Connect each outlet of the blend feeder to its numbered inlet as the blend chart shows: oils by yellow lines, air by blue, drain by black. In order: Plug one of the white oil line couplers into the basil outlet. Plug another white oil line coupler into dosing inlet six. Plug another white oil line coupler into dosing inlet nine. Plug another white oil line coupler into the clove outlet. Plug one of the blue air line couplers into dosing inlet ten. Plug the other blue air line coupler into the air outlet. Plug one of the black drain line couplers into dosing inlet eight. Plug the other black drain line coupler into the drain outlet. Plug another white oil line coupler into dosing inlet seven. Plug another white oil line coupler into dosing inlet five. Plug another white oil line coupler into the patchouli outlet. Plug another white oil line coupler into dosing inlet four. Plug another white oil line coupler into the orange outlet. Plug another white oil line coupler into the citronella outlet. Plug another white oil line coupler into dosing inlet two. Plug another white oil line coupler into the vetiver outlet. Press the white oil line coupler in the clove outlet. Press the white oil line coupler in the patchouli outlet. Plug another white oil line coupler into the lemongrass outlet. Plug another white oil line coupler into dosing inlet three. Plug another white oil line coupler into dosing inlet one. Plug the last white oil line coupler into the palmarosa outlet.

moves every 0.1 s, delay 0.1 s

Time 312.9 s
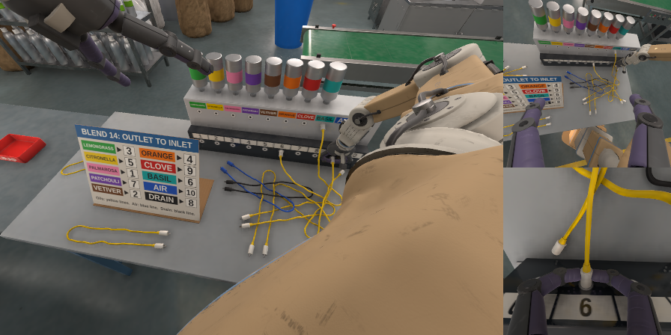C553 R580666386504597523402500518008t500486629i500511628e590552341 L465540324533581548594475478126t500575646i500426647e427488233 E455552

R501497503501500500500
R501497502
R501497504
R501497507
R502496510
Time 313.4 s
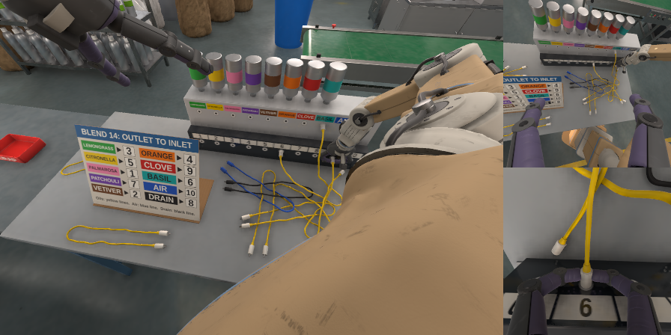C553 R581666386504597523402500517008t500486629i500511628e590552340 L465540324533581548594475478126t500575646i500426647e427488232 E455552

R502496512
R502496513
R503496515
R503496515
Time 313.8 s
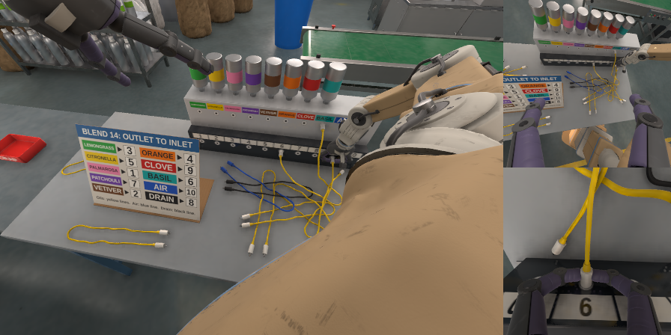C553 R581666387504597523401500517008t500486629i500511628e590553342 L465540324533581548594475478126t500575646i500426647e427488234 E455552

hold
R502496511
R501496507503501500500
R501497506
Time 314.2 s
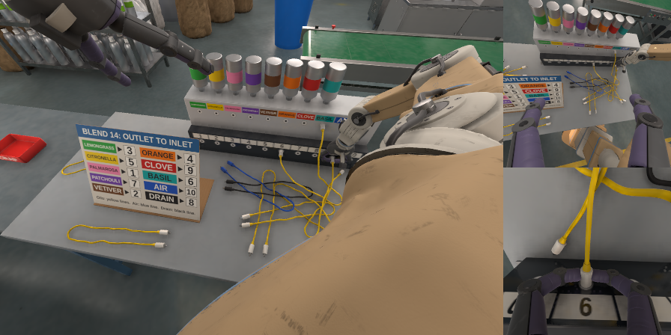C553 R581666387504597523402500517008t500486629i500511628e590553342 L465540324533581548594475478126t500575646i500426647e427488234 E455552

R501497507501500500500
R501496507
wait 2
R501496505
R500496502
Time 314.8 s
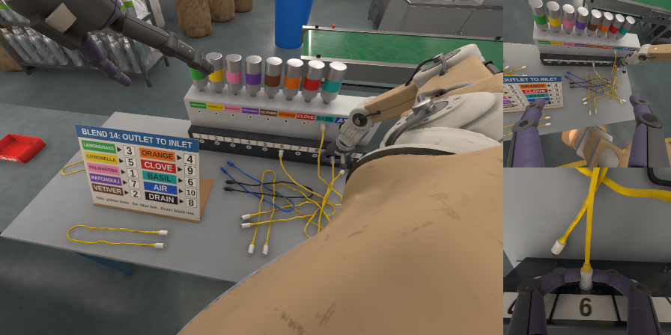C553 R581666387504597524401500517008t500486629i500511628e590552341 L465540324533581548594475478126t500575646i500426647e427488233 E455552

R500497501
R500497500
R500497499
hold
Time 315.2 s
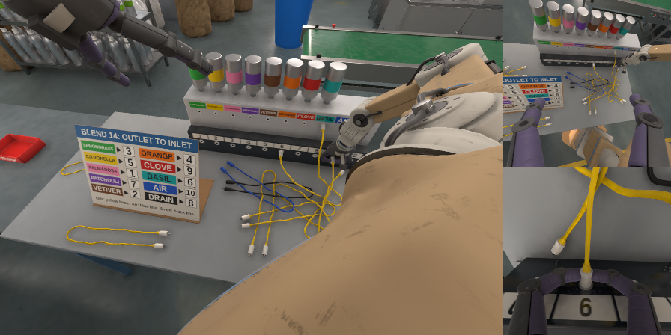C553 R580666386504597525402500517008t500486629i500511628e590551340 L465540324533582548594475478126t500575646i500426647e427488232 E455552

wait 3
R500497498
hold
R500497497
hold
Rt500518488i500474481
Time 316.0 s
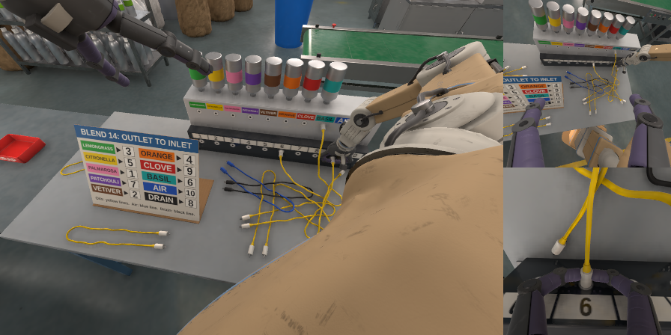C553 R580666385504597525402500517009t500486629i500511629e591551339 L465540323533582548594475478126t500575646i500426647e426488231 E455552

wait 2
Rt500510495i500485492
Rt500499500i500499500
Rt500498500i500501500
R500498498t500496499i500503499
Rt500493500i500507499
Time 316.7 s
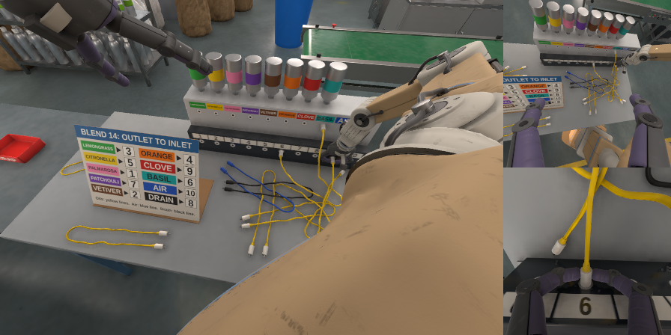C553 R580666385504597525402500517013t500483630i500513630e591551339 L465540323533581548594475478126t500575646i500426647e426488231 E455552

Rt500493501i500509500
Rt500497500i500507501
Ri500503501
Rt500501500
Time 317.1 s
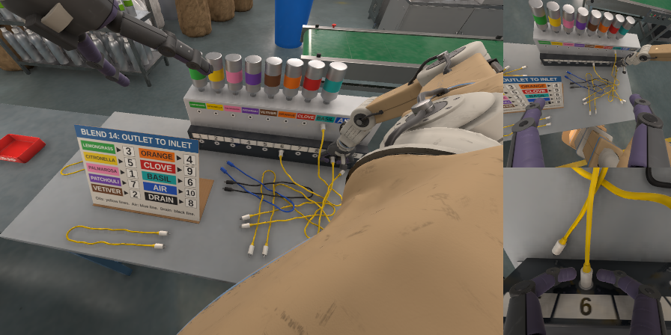C553 R580666385504597525402500517027t500478630i500521630e591551340 L465540324533582548594475478126t500575646i500426647e427488232 E455552

hold
R499494495
R498485488
R504481484504499501500
R517482484509497504500
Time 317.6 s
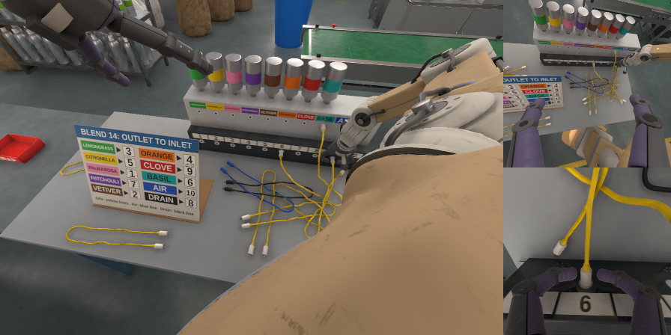C553 R580664383505597525402500517026t500478630i500521630e593548339 L465540323533582548594475478126t500575646i500426647e427488231 E455552

R527488488512496506500
R531494495513496507500
R531500502514495507500
R531503506514495508500
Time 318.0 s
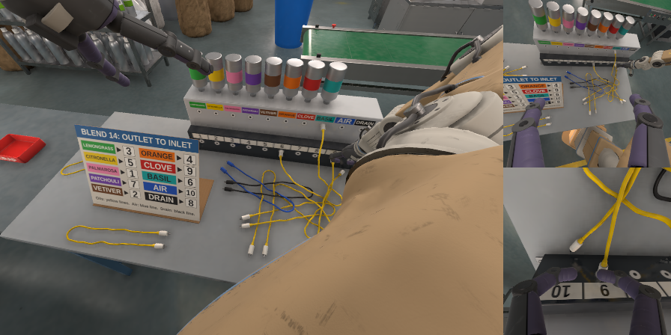C553 R589659380497592539401491512026t500478630i500521630e598541335 L465540324533581548594475478126t500575646i500426647e427488232 E455552

R526508506515495508500
R515516504515495508500
R504517500511496507500
R499509497506497504500
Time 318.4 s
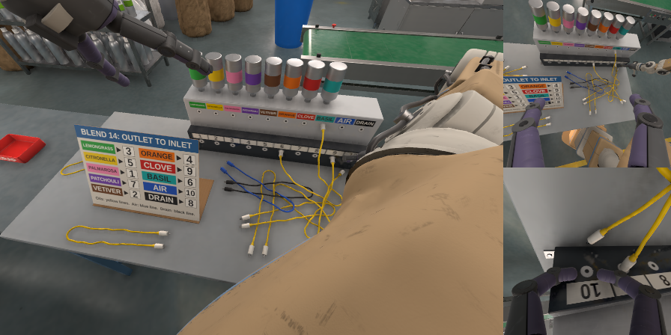C553 R599663383484582555402479503026t500478630i500521630e596552334 L465540324533581548594475478126t500575646i500426647e426488232 E455552

hold
hold
hold
R497506500
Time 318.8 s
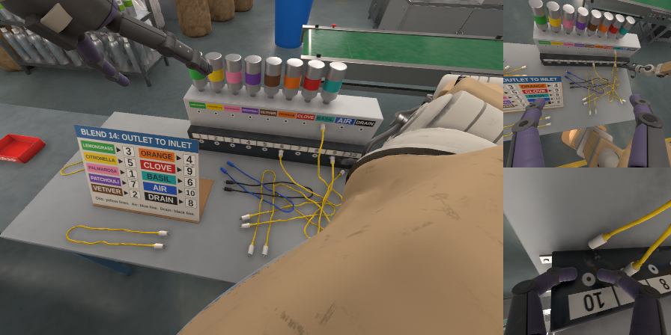C553 R599666383480578559403476499026t500478630i500521630e595559333 L465540324533581548594475478126t500575646i500426647e426488232 E455552

R495513500
R494515500
R493514500
R492513500
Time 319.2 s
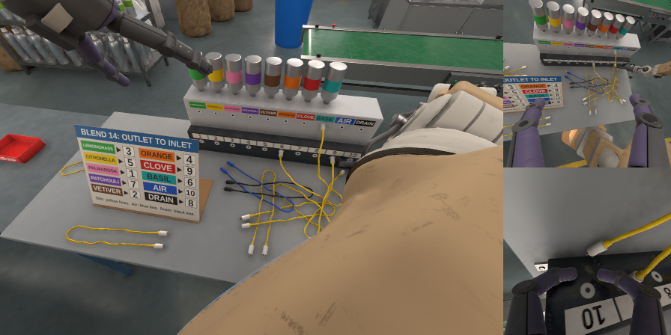C553 R597670383480578559403476499026t500478630i500521630e594564333 L465540324533582548594475478126t500575646i500426647e426488232 E455552

R492511500
R494509500
R495507499
R497503499
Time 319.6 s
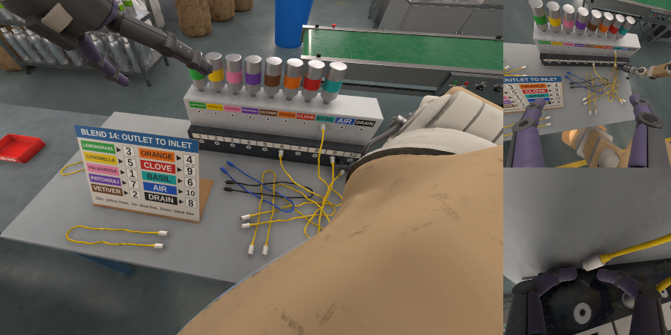C553 R594676384480578559403476499026t500478630i500521630e592569332 L465540324533581548594475478126t500575646i500426647e427488232 E455552

hold
hold
R502502495499500498500
R505503492499501494500i500500501
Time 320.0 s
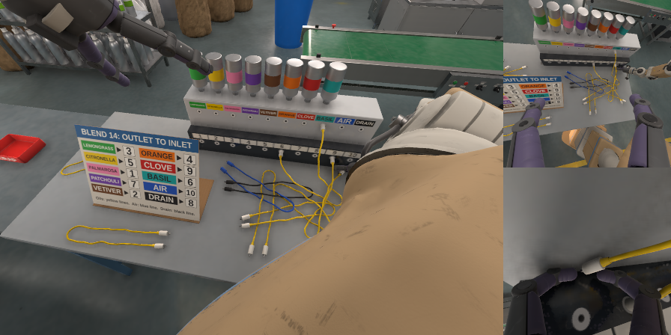C553 R594677384481578559403477499026t500478630i500521630e591570332 L465540324533581548594475478126t500575646i500426647e427488232 E455552

R508503489498506492500
R509502487496511492500
R508501488495514494500t500497502
R506501489495514496500
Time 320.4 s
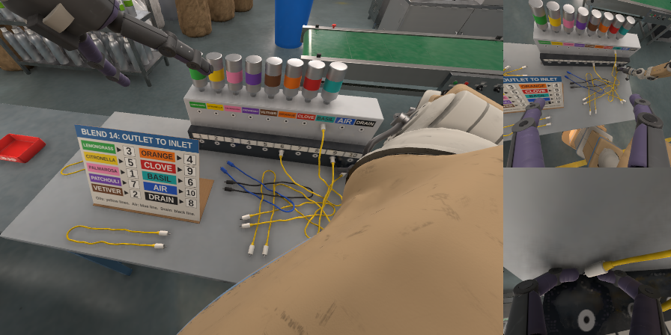C553 R597678381493581558401487507024t500481628i500521631e592566334 L465540324533582548594475478126t500575646i500426647e427488232 E455552

R504501490496514497500t500496503
R503501490495515497500
R502501490494516497500t500496503
R502501490494517498500t500496503
